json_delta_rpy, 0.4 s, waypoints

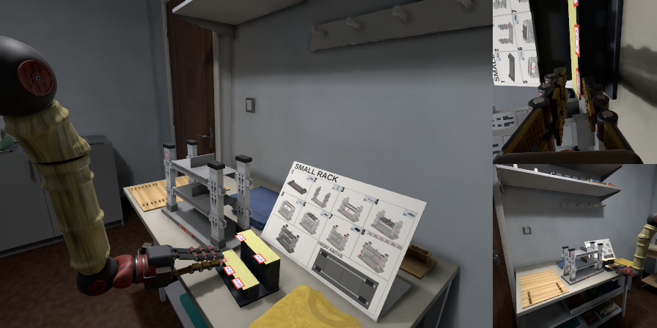R 637 262 60, 97 -10 -21, -21 2 -98, 19. Base. Camera 370 -264 514, 56 78 -29, 82 -58 1

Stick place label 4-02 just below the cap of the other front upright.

{"arm": {"position": {"x": -0.2, "y": 0.0, "z": 0.0}, "grip": 0.00}}
